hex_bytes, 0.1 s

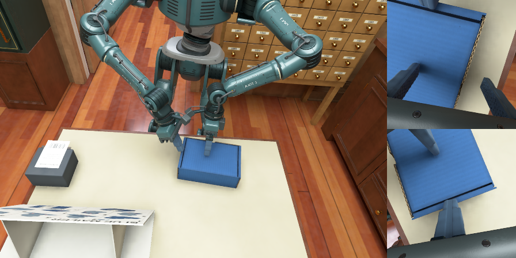R 11 724 566, 41 89 -20, -29 -8 -95, 0. L 115 731 600, -3 98 -20, 13 21 97, 100. Base. Camera 809, 6 74 67, 100 -8 0

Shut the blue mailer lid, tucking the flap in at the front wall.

80081F79B800800800FF67FD80177B808802802339800800800
